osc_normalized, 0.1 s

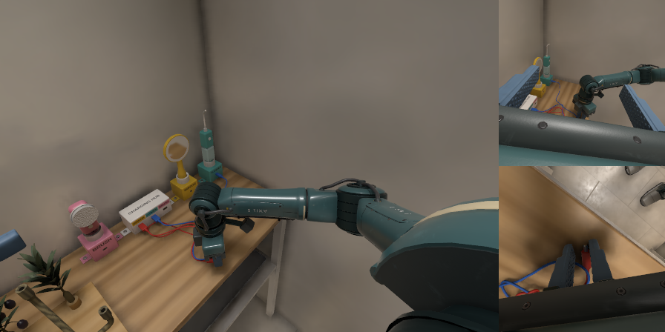R 458 -173 14, -2 -3 -100, -92 39 1, 21. L 396 98 392, 43 -90 -7, -90 -43 -4, 110. Base. Head -32 37. Camera 103 -46 587, 68 -43 -60, -53 -85 0

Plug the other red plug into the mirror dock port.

[0.000, 0.000, 0.000, 0.000, 0.000, 0.000, 0.62, 0.000, 0.000, 0.000, 0.000, 0.000, 0.000, -1.00, 0.000, 0.000, 0.000, 0.000, 0.000]
